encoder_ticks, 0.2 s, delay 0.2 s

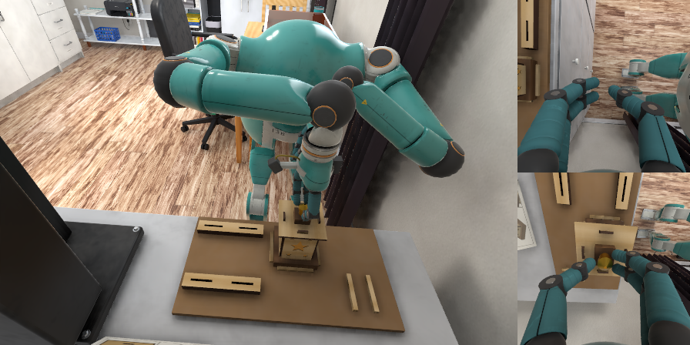R joints 123 39 -72 79 -80 97 62, 536 -5 182, -3 0 -100, -99 -11 3, 23, tips 0 -21 146, 12 20 146, -12 19 146. L joints 88 41 -42 144 82 -98 113, 296 4 130, 3 -37 -93, -100 0 -3, 12, tips 0 15 146, 12 -14 147, -12 -14 147. Torso joints 374. Camera 895 -103 600, -74 0 -68, -4 100 4
3451,2489,1225,2948,1142,3153,2755,23,0,-21,146,12,20,146,-12,19,146,3052,2514,1567,3681,2986,928,3328,12,0,15,146,12,-14,147,-12,-14,147,374

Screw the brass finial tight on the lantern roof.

3443,2472,1243,2940,1119,3178,2205,23,0,-20,146,12,19,146,-12,19,146,3051,2514,1567,3681,2985,929,3328,13,0,15,146,12,-15,147,-12,-14,147,374
